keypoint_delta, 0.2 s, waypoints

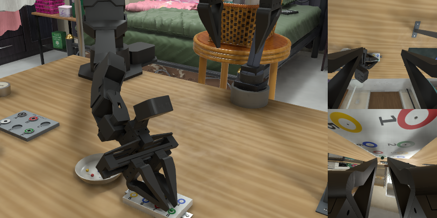R 9 381 477, 54 53 -65, 70 14 70, 17. L 118 159 595, 3 100 -1, 81 -3 -58, 66. Camera 408, 0 42 91, 100 0 0

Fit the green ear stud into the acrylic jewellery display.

R500496501499504503499503503 L500500500500500500500500500
